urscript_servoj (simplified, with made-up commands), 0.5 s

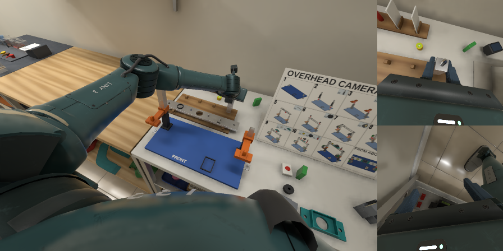R joints 18 38 -109 55 -158 15 -137, 137 -355 429, 0 -1 -100, -66 75 -1, 110. L joints 81 15 -105 60 -133 45 71, 709 99 878, 71 -1 -71, -1 -100 0, 26. Torso joints 402. Base. Head 26 49. Camera 100 34 1327, 60 29 -75, 44 -90 0
right: servoj([0.3101, 0.6717, -1.9012, 0.9556, -2.7640, 0.2614, -2.3950])
right: rq_move(0)
left: servoj([1.4177, 0.2574, -1.8409, 1.0404, -2.3282, 0.7877, 1.2328])
left: rq_move(195)
set_torso([0.402])
set_base([0.000, 0.000, 0.0000])
set_head([0.4505, 0.8485])

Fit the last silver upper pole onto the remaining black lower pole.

right: servoj([0.3093, 0.6733, -1.8992, 0.9578, -2.7664, 0.2622, -2.3943])
left: servoj([1.4649, 0.2738, -1.8505, 1.0865, -2.2950, 0.8163, 1.2316])
left: rq_move(254)
